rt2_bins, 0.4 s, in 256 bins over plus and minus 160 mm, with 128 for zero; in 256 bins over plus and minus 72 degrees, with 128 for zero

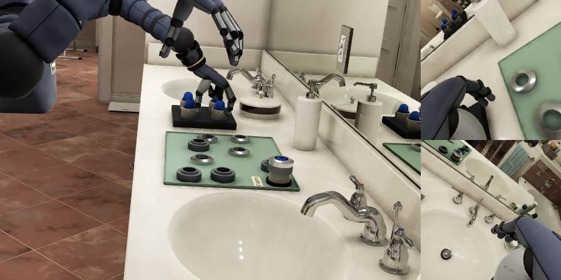R 391 -420 335, 0 0 -100, 98 -20 0, 96, tips 15 -12 123, 21 106 124, 4 106 125, -13 107 122, -28 104 102. L 563 210 73, 0 0 -100, -100 0 0, 65, tips 15 -7 124, 24 -87 125, 7 -86 125, -10 -41 63, -22 -40 58. Base. Camera 202 -1426 497, 20 93 -29, 98 -19 8

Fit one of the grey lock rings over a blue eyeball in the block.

0 128 128 128 128 128 128 0 128 128 128 128 128 128 128 128 128 128 128 128 128 128 128 96 57 116 127 128 123 82 128 128 128 128 128 128 128 128 128 128 128 130 128 128 129 128 128 128
